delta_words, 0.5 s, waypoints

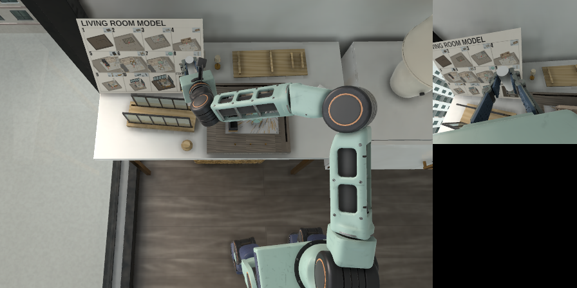R -88 936 531, -22 56 80, 97 0 26, 25. Base. Camera 1172, 0 96 27, 100 0 0

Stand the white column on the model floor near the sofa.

R right 0 tipaway 0 close 9 B504432499
